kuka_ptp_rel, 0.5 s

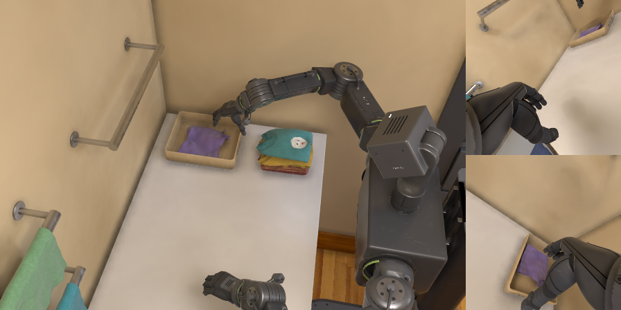R joints 90 71 -80 111 63 -80 54, 530 -349 1013, -2 -4 -100, 97 -26 -1, 81, tips 12 -11 103, 18 90 104, 4 89 105, -10 90 102, -23 87 86. L joints 84 76 -85 140 55 -55 47, 435 180 970, 16 -8 -98, -87 46 -18, 45, tips 13 -10 104, 17 -67 105, 3 -68 105, -11 -68 102, -23 -70 92. Torso joints 675. Base. Camera 302 730 2121, 13 -65 -75, -98 -20 0

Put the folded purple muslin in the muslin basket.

R: PTP_REL {A1 24.53, A2 -4.47, A3 -28.29, A4 1.24, A5 3.23, A6 1.06, A7 13.66}
R: GRIP(80.5)
L: PTP_REL {A1 0.69, A2 -0.03, A3 -0.71, A4 0.01, A5 -0.01, A6 0.09, A7 0.15}
